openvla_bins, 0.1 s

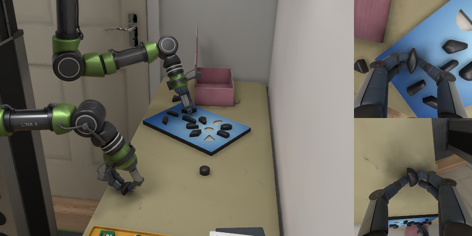R -142 182 1103, 2 73 68, -91 -26 31, 19, tips 0 -19 145, 12 17 147, -12 18 146. L 43 -38 1500, 31 76 57, 13 56 -82, 17, tips 0 17 145, 12 -17 147, -12 -18 147. Base. Camera 1487, 0 -89 -46

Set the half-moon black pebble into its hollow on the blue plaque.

128 128 128 128 128 128 29 128 126 128 128 129 128 128 128 128 128 128 128 128 128 128 48 128 129 128 128 127 128 128 127 128 128 128 128
